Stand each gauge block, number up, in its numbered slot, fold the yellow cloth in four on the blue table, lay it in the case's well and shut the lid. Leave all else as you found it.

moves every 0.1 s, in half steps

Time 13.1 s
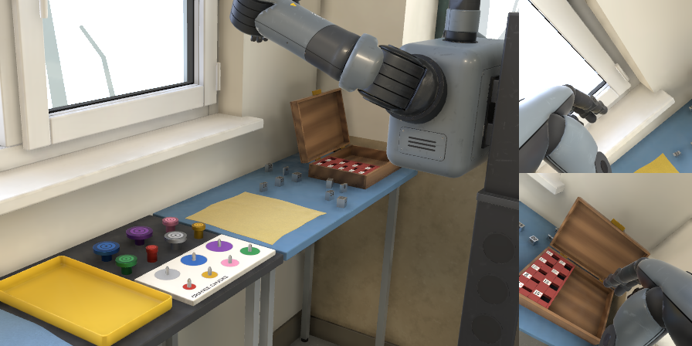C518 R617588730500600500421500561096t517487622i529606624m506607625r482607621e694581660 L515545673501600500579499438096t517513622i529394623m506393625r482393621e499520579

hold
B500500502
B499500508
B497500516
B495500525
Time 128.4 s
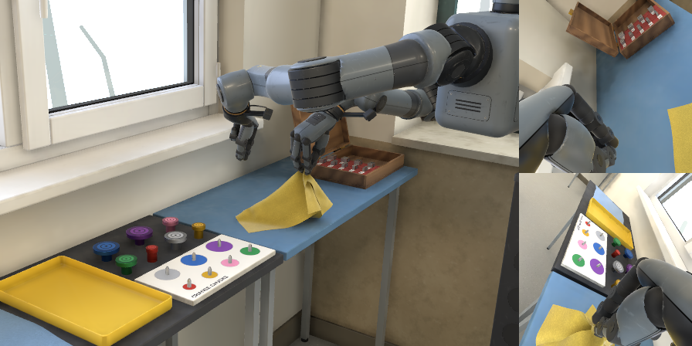C518 R531616629488599508421495438000t515538624i523546623m506548625r486543556e620587699 L493617655488599508472505404000t516461621i524449625m506449624r486457556e526552550

R525536534494500501500 L523536533496500499500t501491497i500503498m500505498r500502504
R526536540492500502500 L528534541496500499500t503477489i499509494m500512493
R530532545489500502500 L531530543496498499500t503477489i499509495m500512493r500499499
R533530547489500502500 L531528546494500498500t502486494i500505497m500506497r500499497
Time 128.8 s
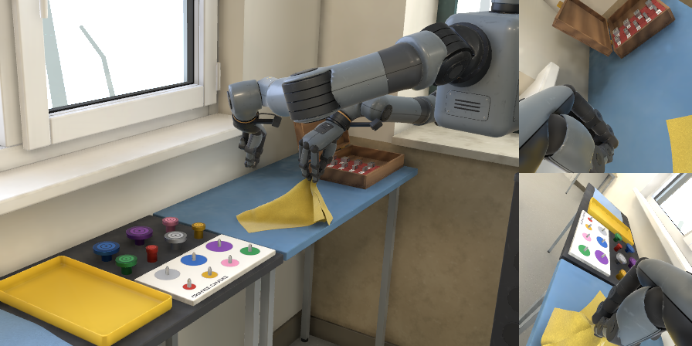C518 R537624639486599500422489439000t515538624i523546623m506548625r486543556e632592705 L499625664489599504472501404000t516456619i524450624m506452623r487458559e525558556

R532530549487500501500 L532528549494500498500t501496498i500501499m500502499
R529530549487498501500 L532528549496500499500t500504501i500498501m500498501r500499498
R532530549490498500500 L532530549497500498500t500506501i500497501m500498501
R532532549489500502500 L532530549495500497500r500500501
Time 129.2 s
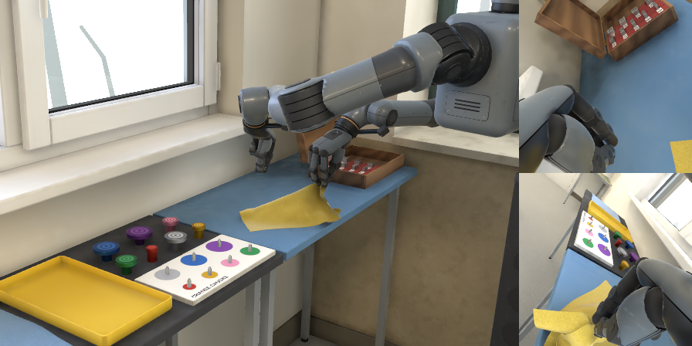C518 R544631649485599492422483439000t515538624i523546623m506548625r486543556e645593712 L507632675492600500472498404000t516460620i524447625m506450624r486457556e524565566

R532536549486500503500 L531534546494500498500t499509502i500498501m500497501r500502505
R532540549484498501500 L531538546494498498500t500507502i500500501m500498501r500503510
R530542548484498501500 L531540546494498498500t500505502i500501500
R528542544486498503500 L526538543493500500500i500502499
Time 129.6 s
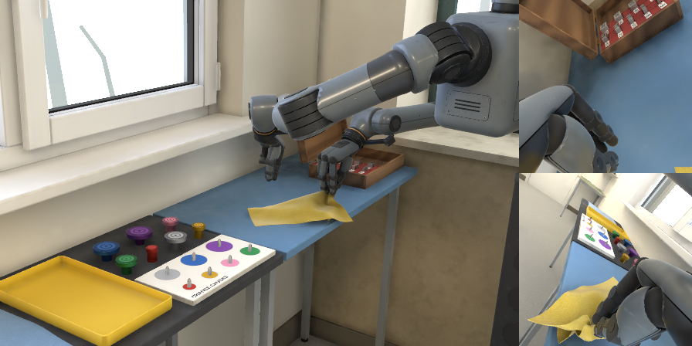C518 R551639659483597481423475441000t515538624i523546623m506548625r486543556e657591718 L513640685493600494473493404004t516468622i524448625m506447625r487460566e524572578

R527538538488498504500 L524536539493500500500t501500501m500501500
R523534533488500504500e523476523 L523530533496500499500t501499501i500498500
R520528531488500504500e517474521 L521526529497500501500t501497499i500500499m500504498
R518522530489500505500 L518522527497500501500t502482494i499508496m500511494r500500498
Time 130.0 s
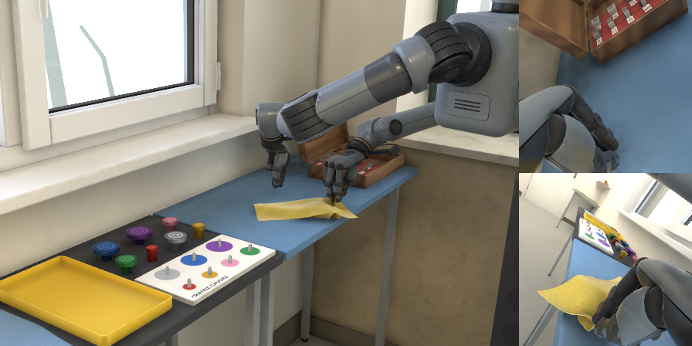C518 R556646667480594472425467443000t515538624i523546623m506548625r486543556e663586722 L518647692494599490473489404000t517466622i523454624m506450624r487460566e526576588

R516518526492500504500 L516516526499500502500t504469485i499514492m500516489r500500497
R512512518 L512510518499500502500t505468483i499514491m500514490r500500497
R505504506 Lt504477489i499510494m500508495r500500497
Lt502486494i499507496m500503498r500500497
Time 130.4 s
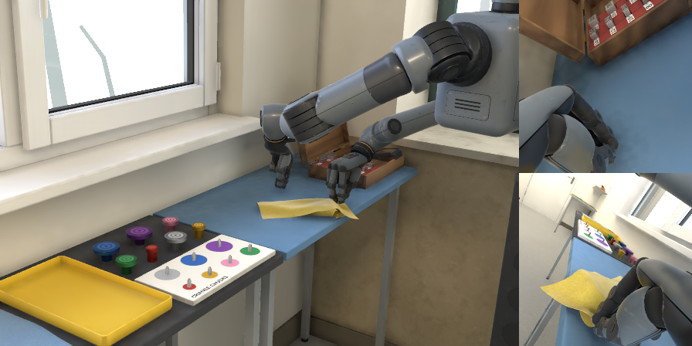C518 R558648670479593470425464444000t515538624i523546623m506548625r486543556e665583724 L520649695493599489473488405000t516460620i524452623m506456621r487460563e528577592

L499500497t501495497i500503498m500500501r500500497
Lt500502500i500499500m500497502r500500497
Lt500508502i500497502m500495503r500499497
R500500500499500502500 L498494499
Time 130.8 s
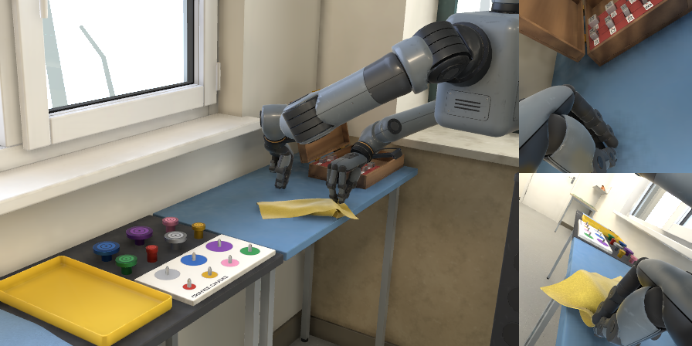C518 R558648669479593470425464444000t515538624i523546623m506548625r486543556e665583724 L520649695493599489473488405000t516465621i524449625m506451624r487459558e528577592

L492478494t500504501i500499500m500498501r500498500
L483460486t500495499i500504498m500502499r500499501e484476484
L474446475501500498500t500495500i500500499m500499499r500500503e480468469
L467446463t500500501i501492500m500492500r500501505e481466458
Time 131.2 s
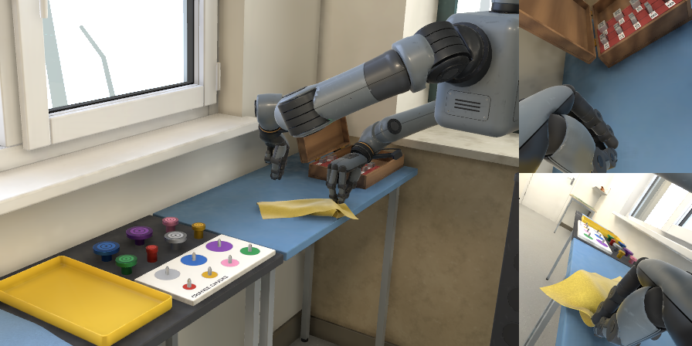C518 R558648670478593469425464444000t515538624i523546623m506548625r486543556e665583724 L516639691493599490473489404000t516463621i524450624m506450623r487458560e525573588

L469458457503500499500t500504502i501489501m500489501r500501506e487476455
L475474456504500498500t500505502i501490501m500490502r500501505e493484454
L477486455502500497500t500505501i501493501m500493501r500501503
L478492458502500497500t500504500i500495500m500495500
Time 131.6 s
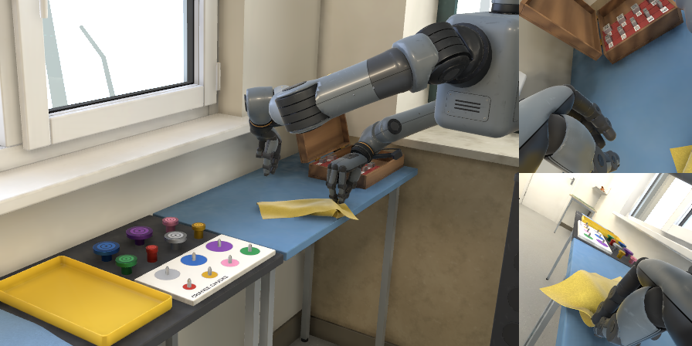C518 R558648669478593469425464444000t515538624i523546623m506548625r486543556e665584724 L510634681495600493473491404014t516469623i525438625m506438625r487460566e523568578

L480492459502500497500t501504501i500496500m500496500r500500501
L481494458502500497500
L479492456502500497500t500504500i500495500m500496500
L479494456502500497500i500497500
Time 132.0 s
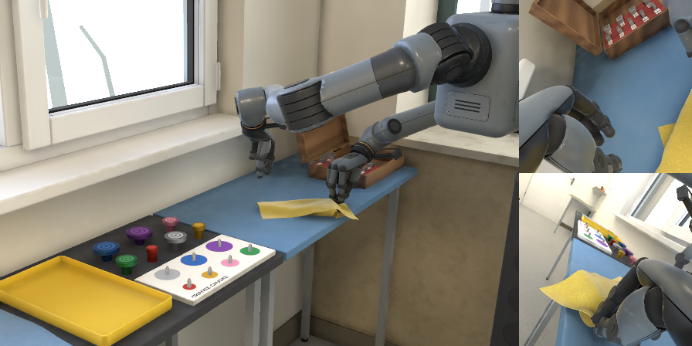C518 R558648669478593469425464444000t515538624i523546623m506548625r486543556e665584724 L506632672497600495472494404023t517473624i525433625m506434625r487460567e523566569

L478492458504500498500t500505500i501495500m500494500
L481494458t500502500i500498500m500498500
L481494458501500498500t500506500i501494500m500494500
L480492459502500497500t500503500i500498500m500498500
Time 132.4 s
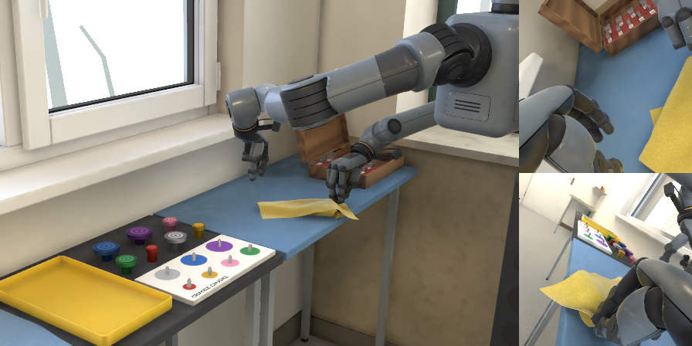C518 R558648669478593469425464444000t515538624i523546623m506548625r486543556e665584724 L501631662498600497473497404033t517478624i526428625m506428625r487460567e524563561

L479492456502500497500t500507500i501494500m500494500
L480492459504498498500t500502500i500498500m500498500
L482494463t500506500i501494500m500494500
L486496471501500498500
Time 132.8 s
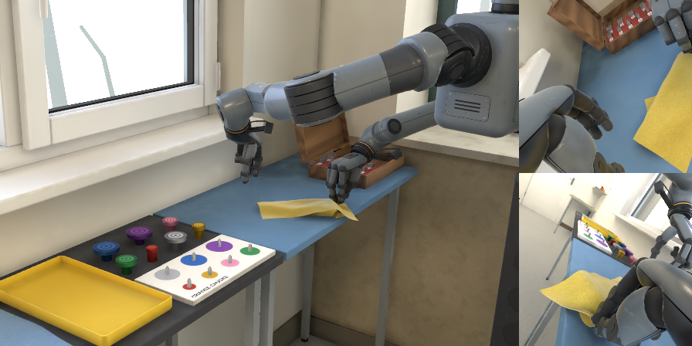C518 R558648669478593469425464444000t515538624i523546623m506548625r486543556e665584724 L497629655500600500473500404041t516482624i526424625m506424625r487460567e526559555

L491498484
hold
hold
hold
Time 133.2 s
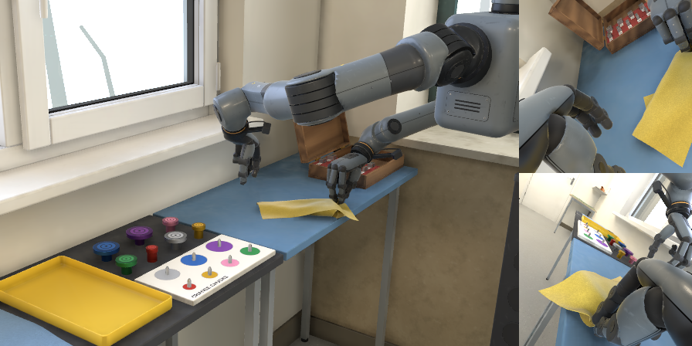C518 R558648670478593469425464444000t515538624i523546623m506548625r486543556e665584724 L496629653500600500473500404048t516486624i526421625m506421625r487460567e526559554

hold
hold
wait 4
L515504513501502498500
L536510529503506499500e498506511
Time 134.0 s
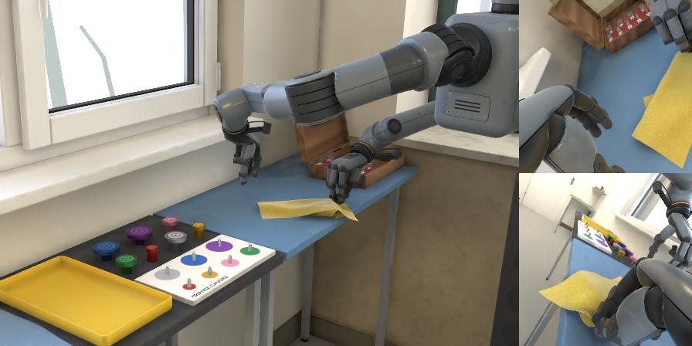C518 R558648669478593469425464444000t515538624i523546623m506548625r486543556e665584724 L497629653500600500473500404048t516486624i526421625m506421625r487460567e526559554

L554518549504508501500
L564520562506510499500
L573522567505510496500
L573524567506510499500
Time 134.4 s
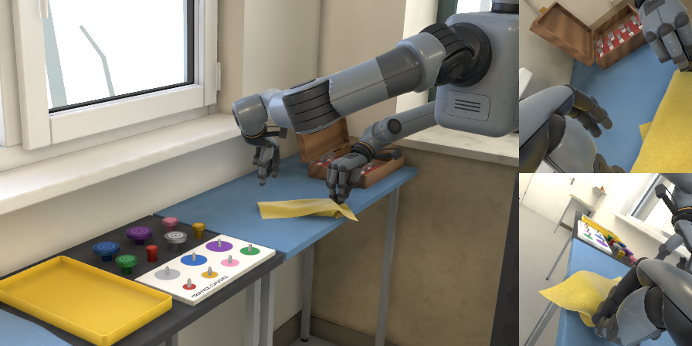C518 R558648669478593469425464444000t515538624i523546623m506548625r486543556e665584724 L511634666502600503466504406048t516486624i526421625m506421625r487460567e525565561

L571528563506510499500
L563530556506508499500
L546532539503504499500
L526532523
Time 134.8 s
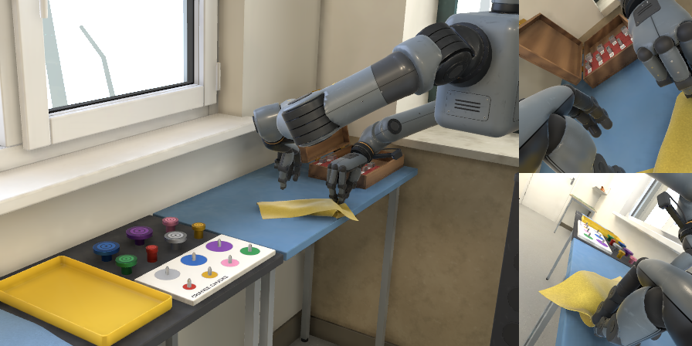C518 R558648670478593469425464444000t515538624i523546623m506548625r486543556e665584724 L525641678503600506460507408048t516486624i526421625m506421625r487460567e526573569

L510518510
L504506501501502498500
hold
hold
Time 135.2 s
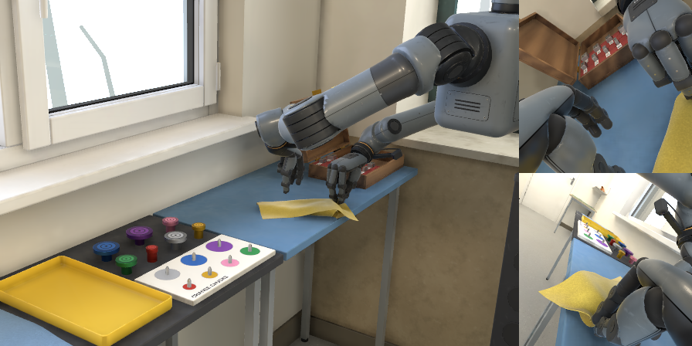C518 R558648669478593469425464444000t515538624i523546623m506548625r486543556e665584724 L526643680504600506460507409048t516486624i526421625m506421625r487460567e527575571

L498510499
L498520499
L499526497
L499526497
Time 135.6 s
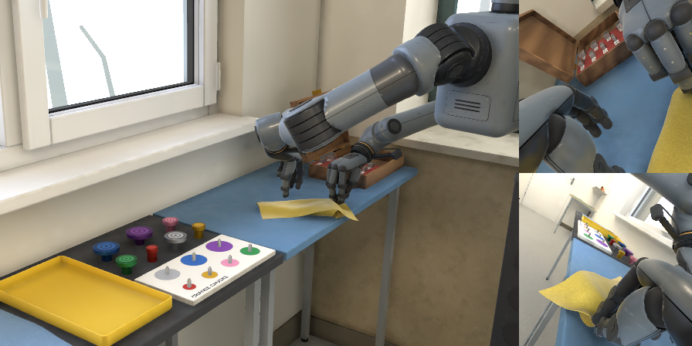C518 R558648669478593469425464444000t515538624i523546623m506548625r486543556e665584724 L526646679504600506460507409048t516486624i526421625m506421625r487460567e528576571

L498522499
L498514499
L500508500
hold
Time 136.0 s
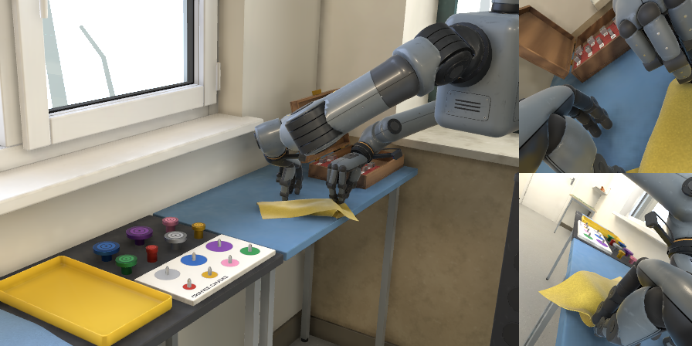C518 R558648669478593469425464444000t515538624i523546623m506548625r486543556e665584724 L526650679503600506460507409048t517486624i526421625m506421625r487460567e528578572

hold
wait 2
L501502498
L499502502500498500500t501499500
L496502509
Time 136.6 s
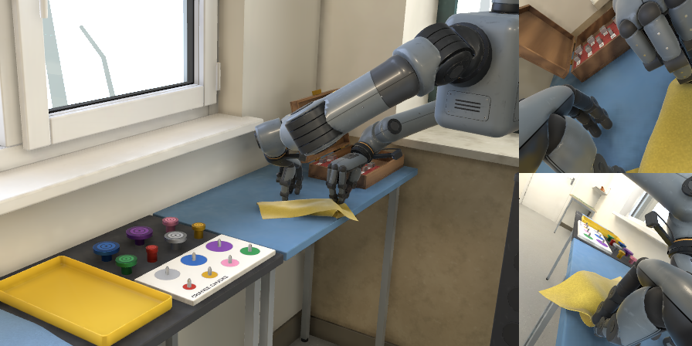C518 R558648669478593469425464444000t515538624i523546623m506548625r486543556e665584724 L525650679503600506460507408048t517486624i526421625m506421625r487460567e528578572

L494502520502496501500
L492502529502494501500
L490502532500492500500
L489502534501492498500t499499500
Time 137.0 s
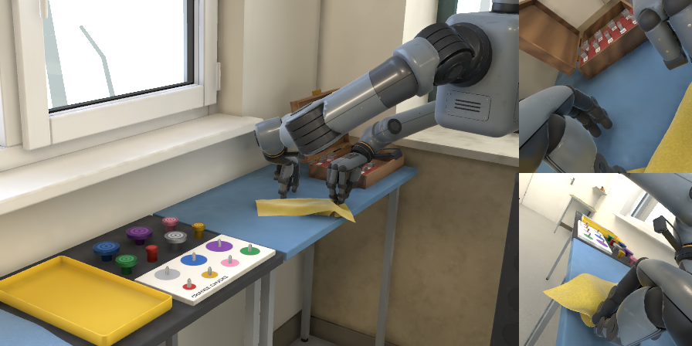C518 R558648669478593469425464444000t515538624i523546623m506548625r486543556e665584724 L524650685502600506464507407048t518486624i526421625m506421625r487460567e529579577

L487502537501492498500
L486500539500492500500
L487500540502492501500
L487500540502490501500
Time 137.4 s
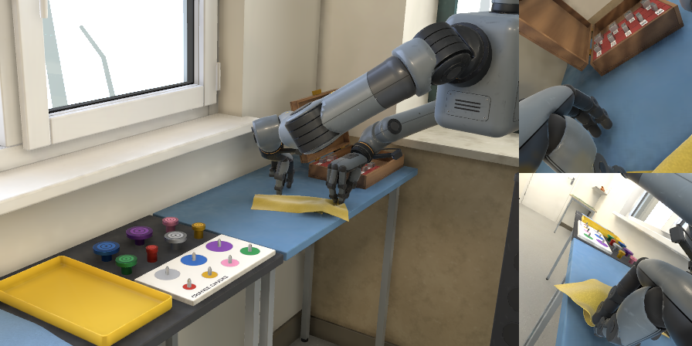C518 R558648669478593469425464444000t515538624i523546623m506548625r486543556e665584724 L521650693503600506470507405048t517485623i526421625m506421625r487460567e529580584

L487500540502490501500
L486500541502492501500
L486500539500492500500
L487500540500490500500
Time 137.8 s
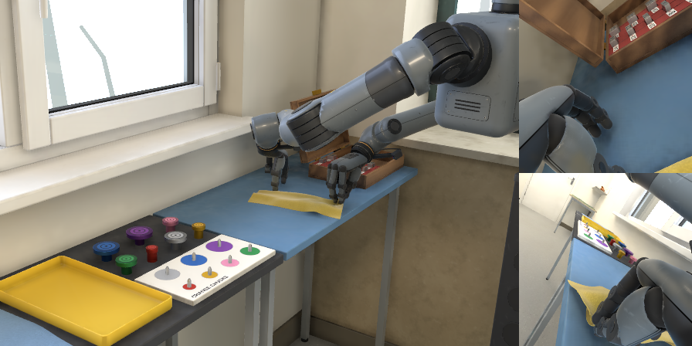C518 R558648669478593469425464444000t515538624i523546623m506548625r486543556e665584724 L518650701502600507476507403048t517485623i526421625m506421625r487460567e530581593

L487500540502490501500
L487500537502492501500
L487500533502492501500
L491500528500494500500
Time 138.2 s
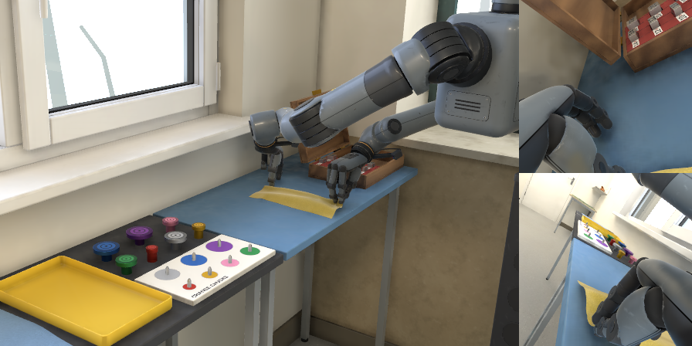C518 R558648669478593469425464444000t515538624i523546623m506548625r486543556e665584724 L515650709502600507482507402048t517485623i526421625m506421625r487460567e532581601

L494500520500496500500
hold
hold
Lt500501500
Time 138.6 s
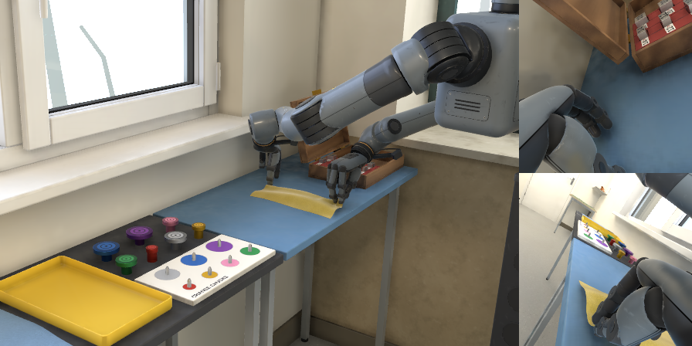C518 R558648670478593469425464444000t515538624i523546623m506548625r486543556e665584724 L514650713501600507485507401048t517485624i526421625m506421625r487460567e533581604

hold
L502490501
L502472501
L501458491503504499500
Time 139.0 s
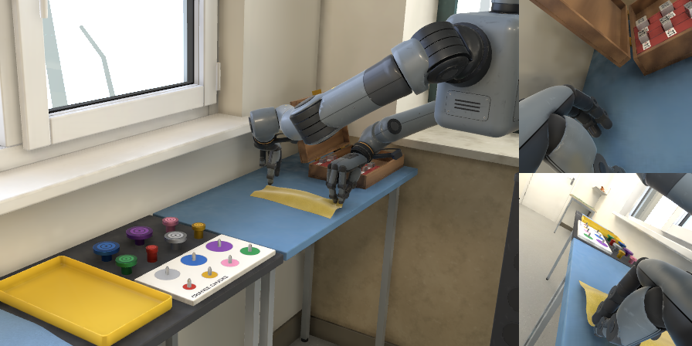C518 R558648670478593469425464444000t515538624i523546623m506548625r486543556e665584724 L514647713501600507485507401048t517486623i526421625m506421625r487460567e532580603

L499452473506512499500
L497462454509520497500
L495482441513526495500
L492496434513530495500
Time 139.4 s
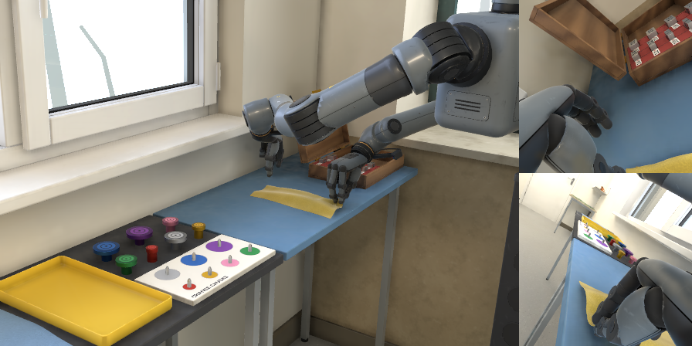C518 R558648669478593469425464444000t515538624i523546623m506548625r486543556e665584724 L514640704504599514472514405048t517486623i526421625m506421625r487460567e528578592

L493498432513530495500
L494502442511526495500
L495510458508520496500
L497512476505512496500
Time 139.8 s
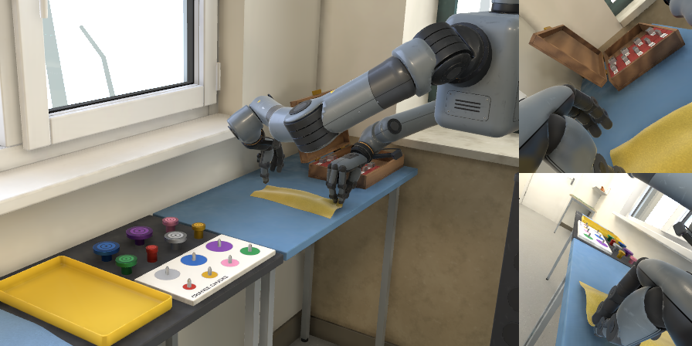C518 R558648669478593469425464444000t515538624i523546623m506548625r486543556e665584724 L513640692510597521455524414048t517486623i526421625m506421625r487460567e528579583

L500508490
hold
hold
hold
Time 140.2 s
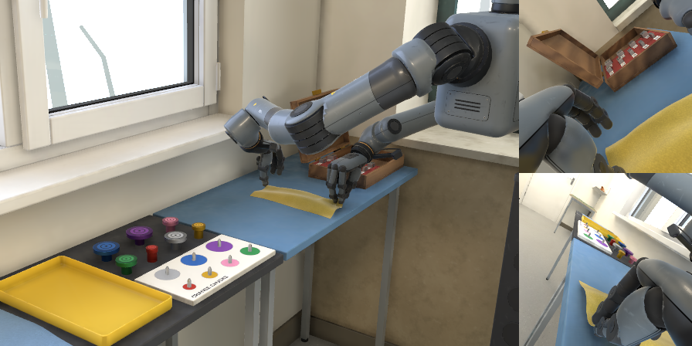C518 R558648669478593469425464444000t515538624i523546623m506548625r486543556e665584724 L513641691512597522454525415048t517486623i526421625m506421625r487460567e529580583

L497512501
L493524503
L493530503
L493528503
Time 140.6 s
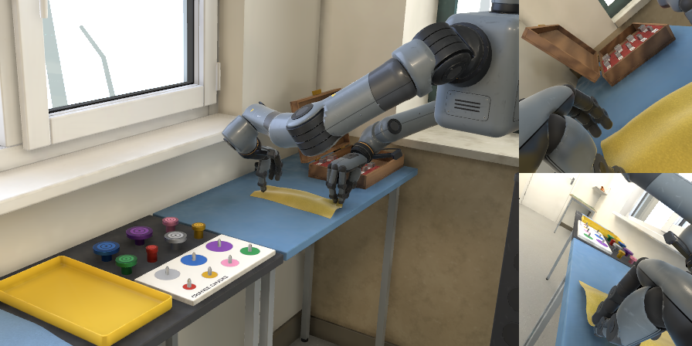C518 R558648669478593469425464444000t515538624i523546623m506548625r486543556e665584724 L511645691512597522454525415048t517486623i526421625m506421625r487460567e530581585

L496524502
L497516501
L500508500
hold
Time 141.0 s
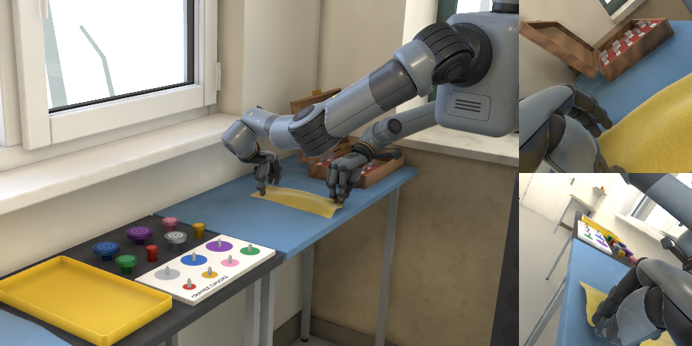C518 R558648669478593469425464444000t515538624i523546623m506548625r486543556e665584724 L511649691512597522454525415048t517485623i526421625m506421625r487460567e531582587

hold
R497500498501500498500 L498506496
R493498493 L494506491
R489498485504498498500 L488506482
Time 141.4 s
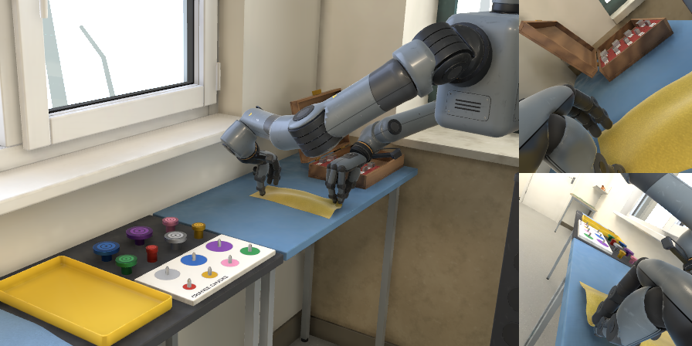C518 R557648669479593470425465444000t515538624i523546623m506548625r486543556e664584724 L510649691512597522454524415046t517483623i526421625m506421625r487460567e531582587

R485500480506498495500 L484506474
R480498472509498494500 L480506469
R477496470509498494500 L478504465t499505501
R476496469509498494500 L476504461t499506501
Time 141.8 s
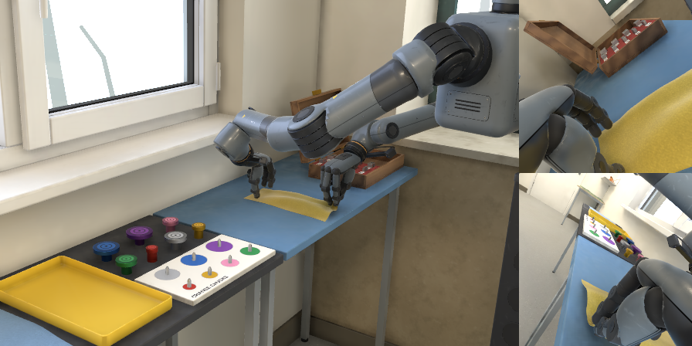C518 R553648662484596476425472441000t515538624i523546623m506548625r486543556e659587721 L506649684512597522454525415045t517483623i526421625m506421625r487460567e530582583

R477496467511498495500 L474506460t499506501e495492479
R475496466511498495500 L474506460
R475496466511498495500 L475506459t499507500
R475498466512498494500 L472506459t499508500
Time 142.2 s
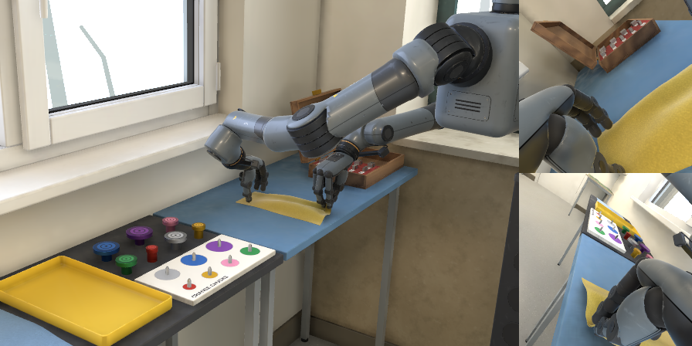C518 R548647656488598482425479438000t515538624i523546623m506548625r486543556e651591716 L501648677511597522454525415046t517483624i526421625m506421625r487460567e529581579

R476498464510498492500 L474508460
R475496466509498494500 L475508459
R475496466511498495500 L474508457t500507500
R475498466511498495500 L474508457t500508500
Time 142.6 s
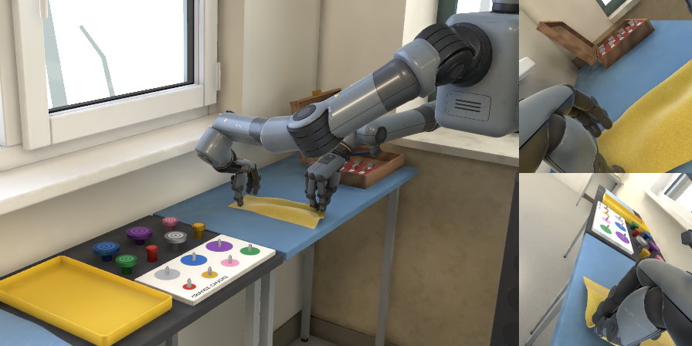C518 R543646648493599491425489435000t515538624i523546623m506548625r486543556e642592711 L495648668511597522454525415047t517485624i526421625m506421625r487460567e529580575

R475498466511498495500 L472508459
R477498467510498492500 L474508460
R477496470509498494500 L477508462
R480498472508498496500 L479508466
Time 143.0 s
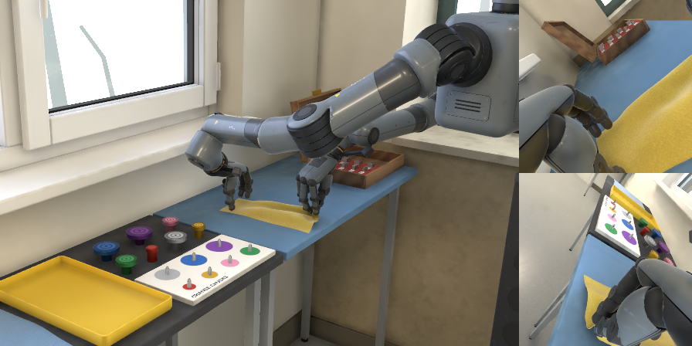C518 R538646641498600498426497433000t515538624i523546623m506548625r486543556e632592706 L490648661511597522454525415048t517486623i526421625m506421625r487460567e529579573

R486498478507498497500 L485508473
R491500489504498498500 L490508483
L496508492
hold
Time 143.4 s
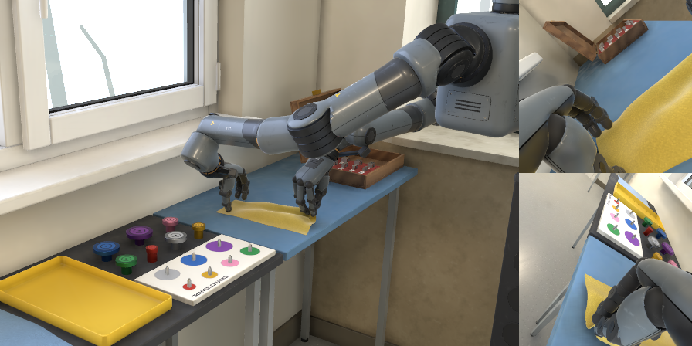C518 R536646639500600500426500433000t515538624i523546623m506548625r486543556e628591703 L489648658512597522454525415048t517486623i526421625m506421625r487460567e529579572

R500500500
L499504494
L499488494e495488489
L499468497500498500500
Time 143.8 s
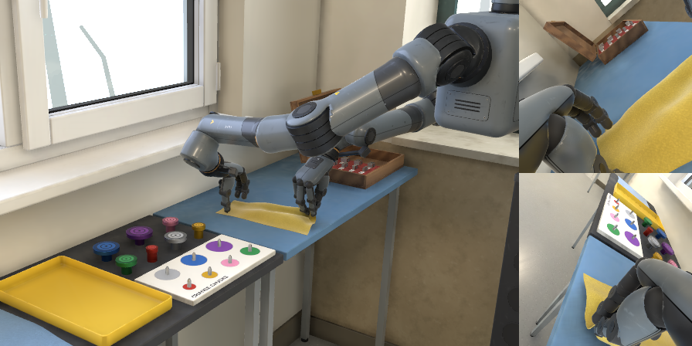C518 R536646639500600500426500433000t515538624i523546623m506548625r486543556e628591703 L488647657511597522454524415054t516491624i526421625m506421625r487460567e529578571

L498458499498488499500t500498500
L501462496496476499500t500495500
L501476496496468499500t500495500
L501488496497466498500t500496500
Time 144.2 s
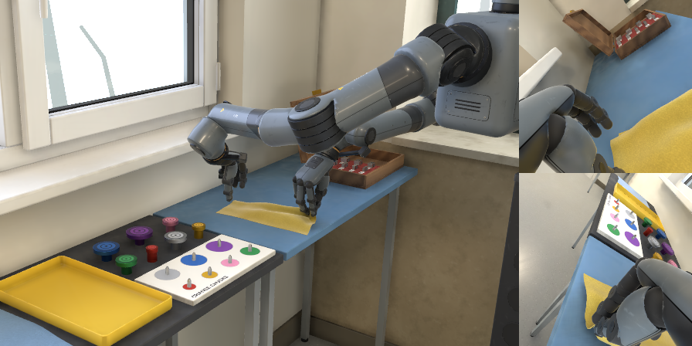C518 R536646639499600500426500433000t515538624i523546623m506548625r486543556e628591703 L488640657508598520471522407050t516487624i526421625m506421625r487460567e529574562

L501494496495464497500
L499496497494464498500
L501498496496466499500e500472468
L501498496496466499500
